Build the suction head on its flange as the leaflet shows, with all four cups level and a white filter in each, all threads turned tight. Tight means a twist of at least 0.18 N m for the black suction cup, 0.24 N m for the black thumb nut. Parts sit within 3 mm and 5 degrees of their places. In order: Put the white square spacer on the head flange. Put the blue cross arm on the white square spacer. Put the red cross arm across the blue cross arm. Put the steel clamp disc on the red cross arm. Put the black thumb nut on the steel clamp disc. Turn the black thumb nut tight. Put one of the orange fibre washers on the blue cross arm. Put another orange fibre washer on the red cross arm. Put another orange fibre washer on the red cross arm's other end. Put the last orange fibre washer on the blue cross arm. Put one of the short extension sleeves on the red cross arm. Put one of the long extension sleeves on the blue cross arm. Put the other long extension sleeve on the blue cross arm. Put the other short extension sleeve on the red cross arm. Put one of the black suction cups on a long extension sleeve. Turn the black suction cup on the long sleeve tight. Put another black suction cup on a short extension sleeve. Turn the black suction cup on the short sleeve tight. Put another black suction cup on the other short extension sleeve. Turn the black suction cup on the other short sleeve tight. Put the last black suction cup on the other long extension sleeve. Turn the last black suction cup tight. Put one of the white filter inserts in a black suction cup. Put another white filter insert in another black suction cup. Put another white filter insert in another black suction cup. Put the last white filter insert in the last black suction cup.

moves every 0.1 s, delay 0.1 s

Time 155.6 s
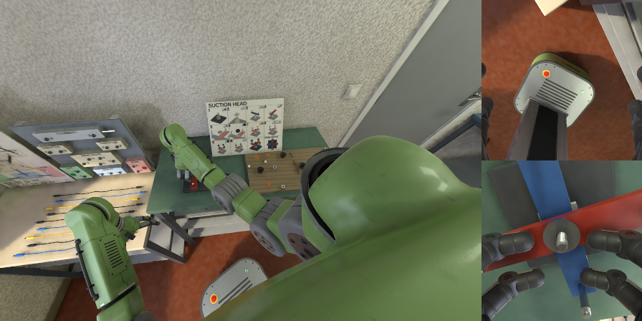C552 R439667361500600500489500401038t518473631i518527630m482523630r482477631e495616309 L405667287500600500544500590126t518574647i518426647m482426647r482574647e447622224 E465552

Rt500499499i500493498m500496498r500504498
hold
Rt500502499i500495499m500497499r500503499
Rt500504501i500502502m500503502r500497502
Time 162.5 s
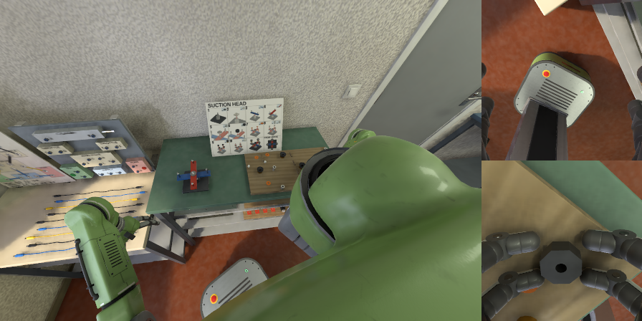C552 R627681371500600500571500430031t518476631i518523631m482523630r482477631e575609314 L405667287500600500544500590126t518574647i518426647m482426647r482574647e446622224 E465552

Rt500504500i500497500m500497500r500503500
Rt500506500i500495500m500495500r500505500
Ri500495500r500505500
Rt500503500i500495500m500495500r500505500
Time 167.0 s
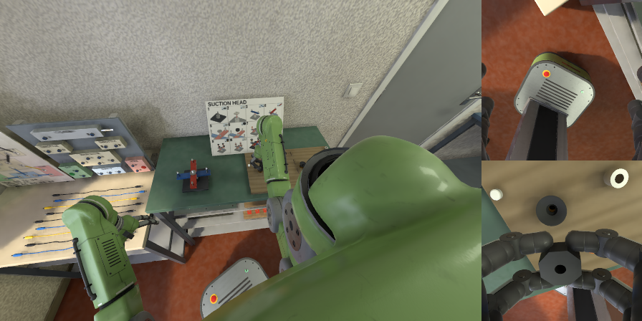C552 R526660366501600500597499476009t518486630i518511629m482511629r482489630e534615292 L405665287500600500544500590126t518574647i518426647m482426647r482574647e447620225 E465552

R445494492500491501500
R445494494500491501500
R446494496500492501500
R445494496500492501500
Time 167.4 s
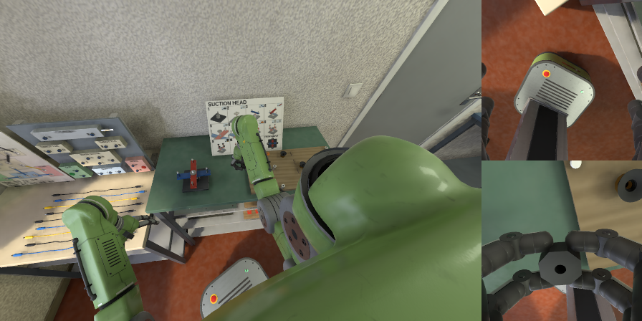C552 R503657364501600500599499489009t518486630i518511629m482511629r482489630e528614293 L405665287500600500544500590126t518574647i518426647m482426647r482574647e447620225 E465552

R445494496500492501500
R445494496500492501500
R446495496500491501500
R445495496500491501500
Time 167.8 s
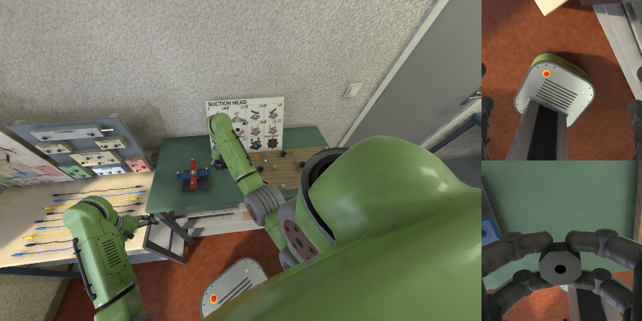C552 R480655362501600500600499500009t518486630i518511629m482511629r482489630e520612298 L405665287500600500544500590126t518574647i518426647m482426647r482574647e447620224 E465552

R446496496501492501500
R446497496501492501500
R447500496500492501500
R450503497500492502500
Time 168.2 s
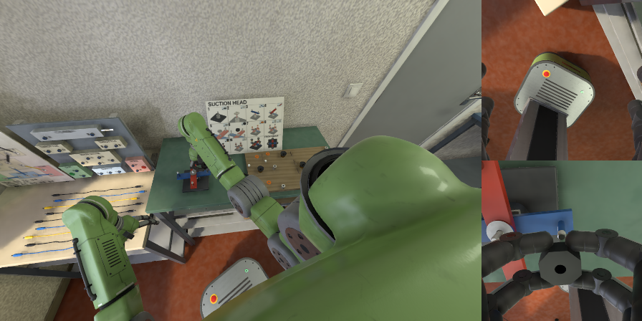C552 R458654361502600500599499512009t518486630i518511629m482511629r482489630e508610303 L405665287500600500544500590126t518574647i518426647m482426647r482574647e447620224 E465552

R463507498501494502500
R478509498501496502500
R491507499
hold
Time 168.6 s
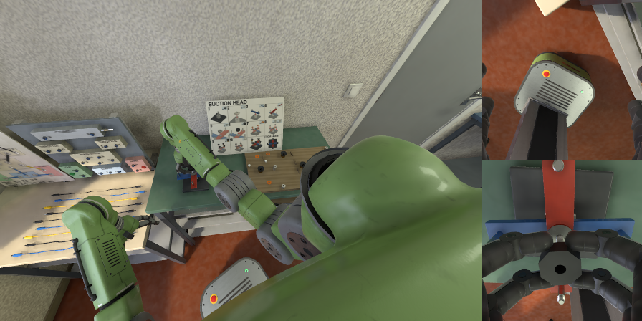C552 R444658360501600500598499520009t518486630i518511629m482511629r482489630e499608307 L406665287500600500544500590126t518574647i518426647m482426647r482574647e448620224 E465552

hold
hold
hold
hold
hold
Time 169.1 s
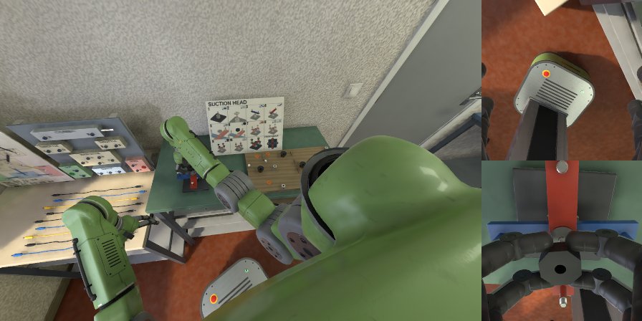C552 R444658360500600500598500520009t518486630i518511629m482511629r482489630e498609307 L405665287500600500544500590126t518574647i518426647m482426647r482574647e447620224 E465552

R502500500
hold
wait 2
R501500499
R501502498
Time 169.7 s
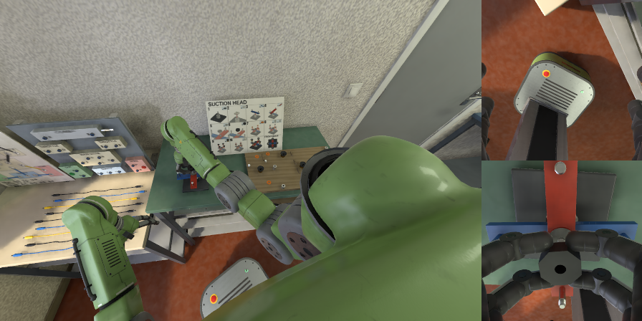C552 R444658360500600500598500520009t518486630i518511629m482511629r482489630e498609307 L405665287500600500544500590126t518574647i518426647m482426647r482574647e447620224 E465552

R502506498
R501508499
R501509500
R501508499
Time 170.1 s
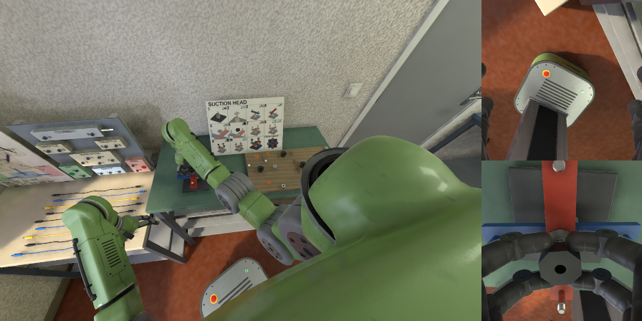C552 R444661360500600500598500520008t518486630i518511629m482511629r482489630e499611307 L405665287500600500544500590126t518574647i518426647m482426647r482574647e447620224 E465552

R501506499
R501504499
R501502499
hold
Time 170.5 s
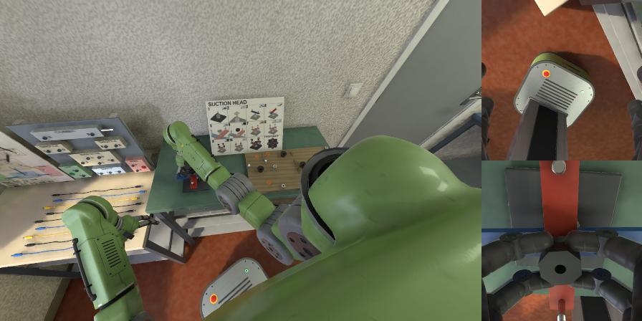C552 R444664360500600500598500520009t518486630i518511629m482511629r482489630e499612306 L405665287500600500544500590126t518574647i518426647m482426647r482574647e447620224 E465552

hold
R501499499500511500500t500507496i500489494m500488493r500513492e499496501
R501499499500524500500t500508496i500488494r500514492
R500499499500539500500m500487493
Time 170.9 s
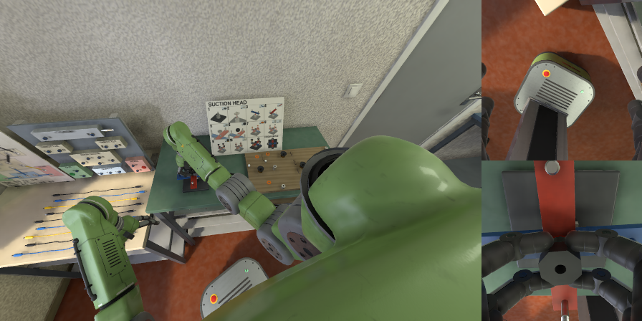C552 R444664360500600500600500510008t518486630i518511629m482510629r482489629e499612306 L405666287500600500544500590126t518574647i518426647m482426647r482574647e448621224 E465552

R500499499500551500500
R500499499500557500500
R500499499500557500500
R500499499500557500500
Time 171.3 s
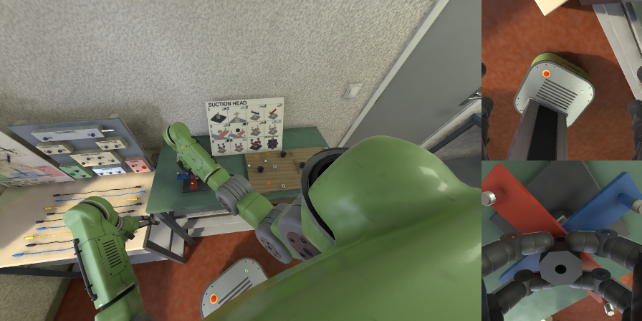C552 R444664360500600500581500442008t518487630i518511629m482510629r482490629e498615307 L405666287500600500544500590126t518574647i518426647m482426647r482574647e447621224 E465552

R501499499500558500500
R501499499500558500500
R501499499500558500500
R501499499500558500500
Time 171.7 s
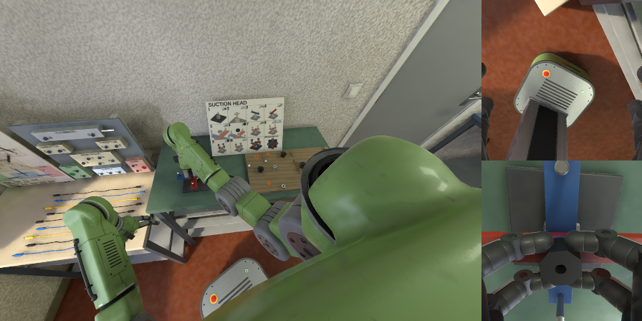C552 R444664360500600500512500401008t518487630i518510629m482510629r482490629e498618307 L405666287500600500544500590126t518574647i518426647m482426647r482574647e448621224 E465552

R501499499500558500500
R501499499500558500500
R501499499500558500500
R501499499500558500500
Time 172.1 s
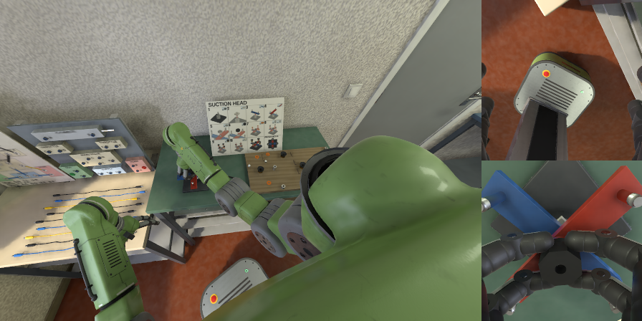C552 R444664360501600500435500424008t518487630i518510630m482510629r482490629e497620308 L405666287500600500544500590126t518574647i518426647m482426647r482574647e448621224 E465552

R502499498500558501500
R502499498500557501500
R501499498500558500500
R501499498500558500500
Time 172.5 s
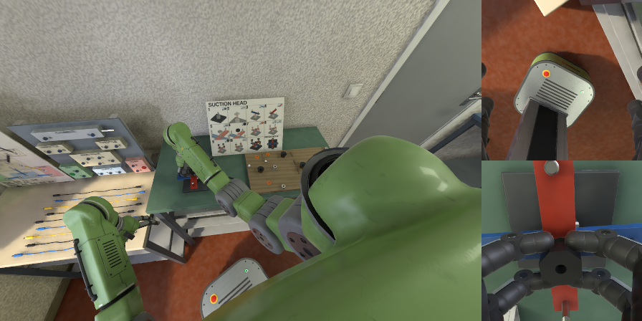C552 R444664360500600500400500497008t518487630i518510630m482510629r482490629e497623308 L405666287500600500544500590126t518574647i518426647m482426647r482574647e448621224 E465552

R501499498501558500500
R501499498500558500500
R501499498500558500500i500488493
R501499498500558500500
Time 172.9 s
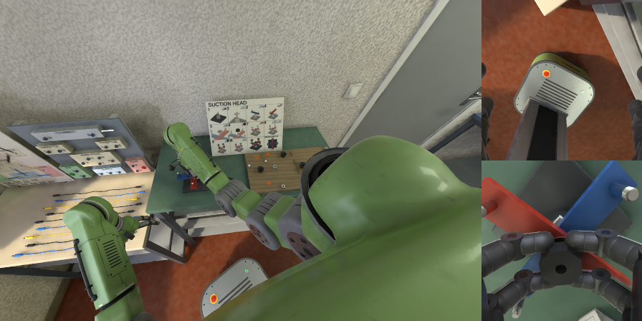C552 R444665360500600500430500571008t518487630i518511630m482511629r482490629e496625308 L405666287500600500544500590126t518574647i518426647m482426647r482574647e448621224 E465552

R501499498501555500500
R500499498500539500500
R500499498500520500500
R500499498500507500500
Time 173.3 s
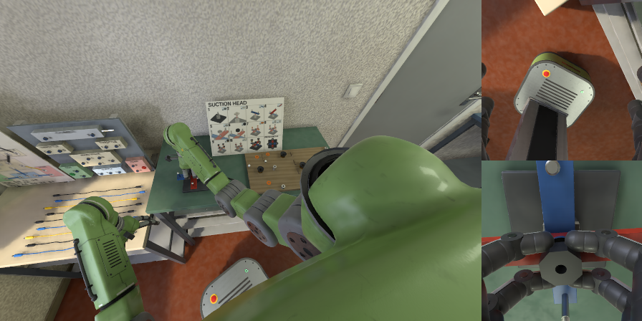C552 R444665360500600500489500599008t518487630i518510630m482511629r482490629e496626309 L405666287500600500544500590126t518574647i518426647m482426647r482574647e447621224 E465552

hold
hold
Rt500506497i500490495m500490495r500510495
R500499498500497500500t500502499i500496498m500496498r500504498
R500499498500496500500t500499500i500501500m500500501r500499500
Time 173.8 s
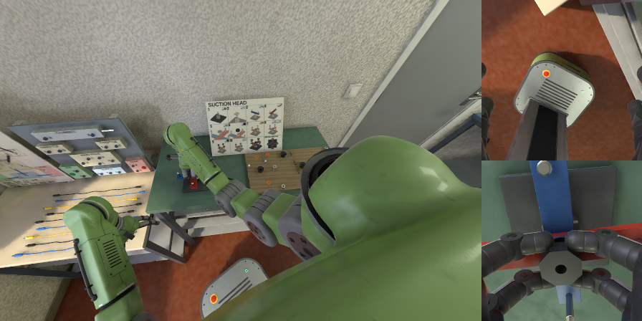C552 R444665360500600500492500600008t518487630i518511630m482511630r482490630e496626309 L405666287500600500544500590126t518574647i518426647m482426647r482574647e447621224 E465552

R500499498500496500500t500499500m500501500
R500500498500494500500t500498500i500501500m500501500r500499500
R500500498500489500500t500497499i500501499m500502499r500498499
R500500498500473500500t500494500i500506500m500506500r500494500
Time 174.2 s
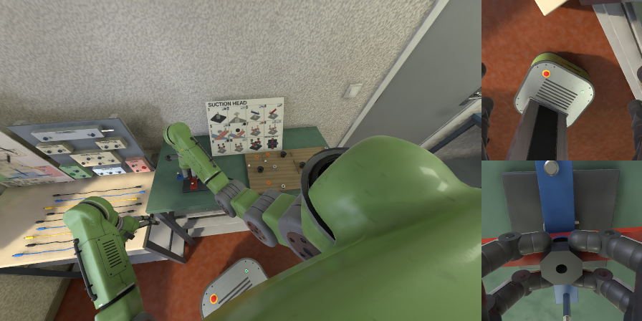C552 R444664360500600500486500599013t518485630i518513630m482513630r482487630e496626309 L405666287500600500544500590126t518574647i518426647m482426647r482574647e447621224 E465552

R500499498501456500500i500508500m500509500r500492500
R501499499501447500500i500508500m500509500r500491500
R501499499500446500500i500503501m500504501r500496501
R501499499500446500500m500500501r500499501
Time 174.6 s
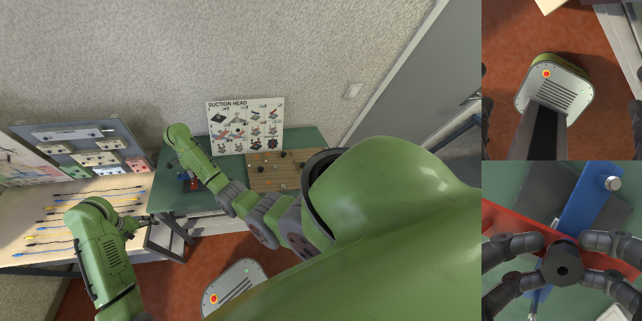C552 R444665360500600500431500573026t518479630i518521630m482521630r482479630e497626308 L405666287500600500544500590126t518574647i518426647m482426647r482574647e448621224 E465552

R501498499500446500500i500499500
R501499499500446500500r500501500
R501498500500447500500
R501499500500447500500
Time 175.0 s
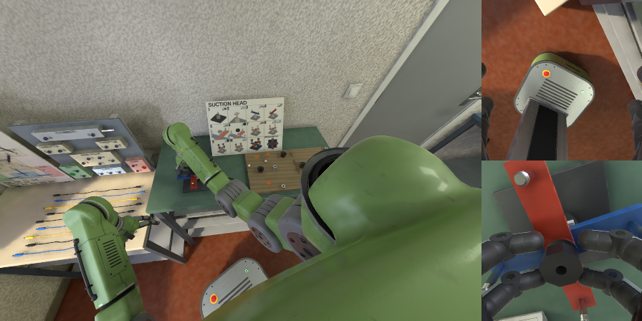C552 R444664360500600500400500504026t518479630i518521630m482521631r482479631e497624308 L405666287500600500544500590126t518574647i518426647m482426647r482574647e447621224 E465552

R501499500500446500500
R501499499500446500500
R501499499500446500500
R501498499500447500500
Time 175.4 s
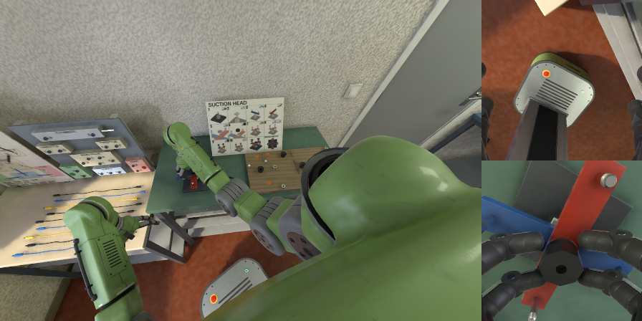C552 R444664360500600500426500433026t518479630i518521630m482521631r482479631e497622308 L405666287500600500544500590126t518574647i518426647m482426647r482574647e448621224 E465552

R501499499501447500500
R501499499501446500500
R500499499500446500500
R501499499500446500500
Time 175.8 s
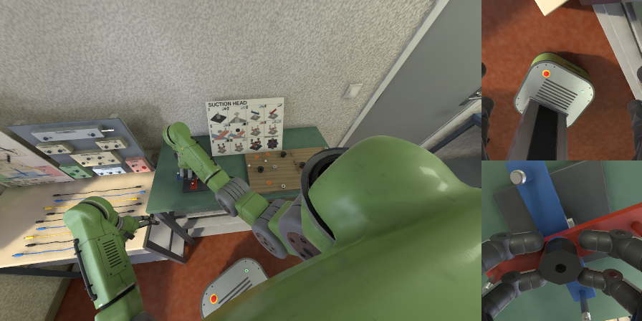C552 R444664360500600500494500400026t518479630i518521630m482521631r482479631e498620307 L405666287500600500544500590126t518574647i518426647m482426647r482574647e447621224 E465552

R501498499500447500500
R501499499500447500500
R501499500500446500500
R501499499500447500500e501489499 Le499501501
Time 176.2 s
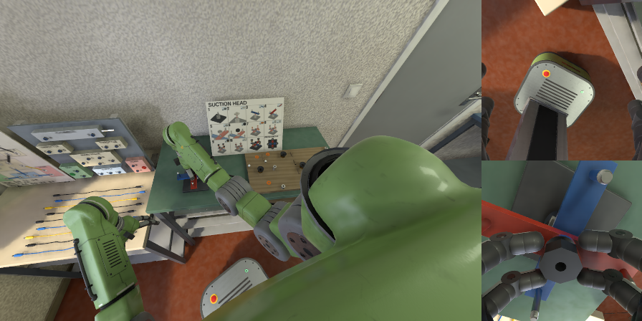C552 R444664360500600500565500424026t518479630i518521630m482521631r482479631e498617307 L405666287500600500544500590126t518574647i518426647m482426647r482574647e447621224 E465552

R501498499500447500500
R501499499500447500500
R501500499500446500500
R500499499500446501500
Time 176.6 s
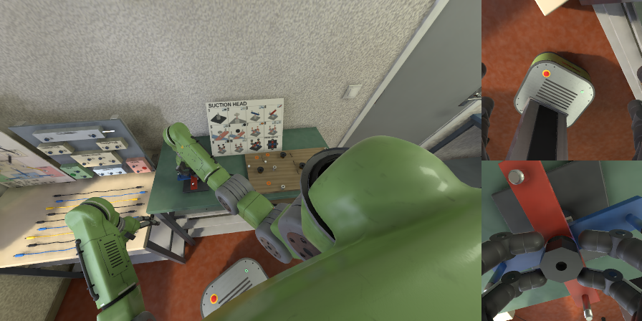C552 R444665360501600500600499490026t518479630i518521630m482521631r482479631e498614307 L405667287500600500544500590126t518574647i518426647m482426647r482574647e447622224 E465552

R501498499500447501500
R501499499500447500500
R501499500500450500500
R501499500500468500500
